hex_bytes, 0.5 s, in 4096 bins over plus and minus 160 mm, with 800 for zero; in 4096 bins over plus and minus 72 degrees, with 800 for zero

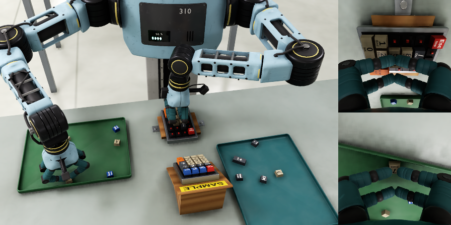R -276 773 549, -3 100 6, -91 0 -41, 6, tips 19 -11 109, 19 11 108, -19 8 106, -19 -7 106. L 19 755 749, -8 100 -1, 17 1 -99, 0, tips 19 7 107, 19 -6 106, -19 -6 108, -19 6 108. Base. Camera 781, 0 70 72, 100 0 0

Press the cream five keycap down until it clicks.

79E5B86A67D5803582FFF80081A7FB8007E37EE8007D87F28008247EE803800818800800800FFF8007917838008CC73F8008CB72880072A727800800800
